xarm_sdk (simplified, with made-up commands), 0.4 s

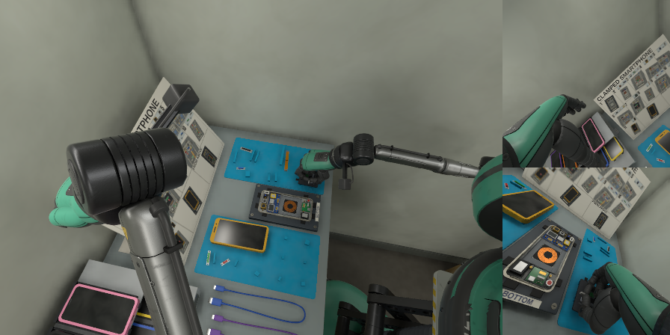R 371 -353 861, 0 1 -100, 100 -3 0, 0, tips 18 38 106, 19 52 107, 7 44 70, -10 40 62, -21 39 56. L 603 40 1253, 0 0 -100, -100 0 0, 96, tips 15 12 123, 21 -106 124, 4 -106 125, -13 -107 122, -28 -104 102. Base. Camera 377 127 1617, 20 -51 -84, -94 -35 -1
right.set_servo_cartesian([371.4, -352.5, 861.1, 179.8, -0.3, 88.4])
right.set_gripper_position(0)
right.move_thumb(17.7, 38.1, 105.5)
right.move_index(19.4, 51.9, 107.4)
right.move_middle(6.6, 44.1, 70.0)
right.move_ring(-9.5, 40.1, 61.5)
right.move_little(-20.6, 39.2, 55.7)
left.set_servo_cartesian([603.1, 39.8, 1253.3, 179.8, 0.0, -90.0])
left.set_gripper_position(850)
left.move_thumb(15.1, 12.0, 123.1)
left.move_index(21.1, -105.7, 124.2)
left.move_middle(4.0, -106.2, 125.3)
left.move_ring(-12.5, -106.9, 121.5)
left.move_little(-28.1, -104.4, 102.2)
base.move(0.0, 0.0, 0.0)

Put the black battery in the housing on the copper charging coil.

right.set_servo_cartesian([379.1, -321.3, 888.7, 179.8, -0.3, 89.4])
right.move_thumb(19.8, 54.9, 94.3)
right.move_index(22.4, 35.0, 95.1)
right.move_middle(6.6, 44.2, 65.9)
right.move_ring(-9.5, 40.1, 57.6)
right.move_little(-20.5, 39.7, 52.8)
left.set_servo_cartesian([603.3, 39.7, 1253.2, 179.8, 0.0, -90.0])
base.move(-0.1, 0.0, 0.0)
